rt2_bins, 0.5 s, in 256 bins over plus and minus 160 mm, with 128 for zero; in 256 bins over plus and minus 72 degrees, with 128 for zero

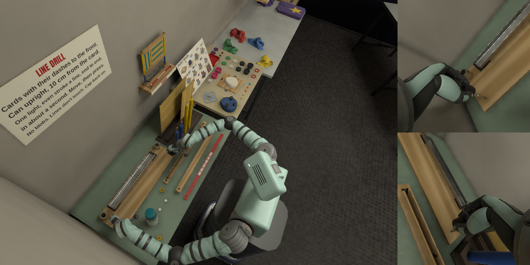R 590 -108 121, 0 0 -100, 92 39 0, 14, tips 14 26 104, 17 52 105, 3 52 105. L 621 416 124, 0 0 -100, -100 6 0, 14, tips 12 -25 104, 17 -52 105, 3 -52 105. Base. Camera 221 486 1481, 18 -52 -84, -88 -47 10

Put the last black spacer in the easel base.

0 151 109 109 128 128 124 255 127 125 129 128 129 128 128 128 128 131 133 109 128 128 132 254 128 128 128 128 128 128 128 128 128 128 128 128
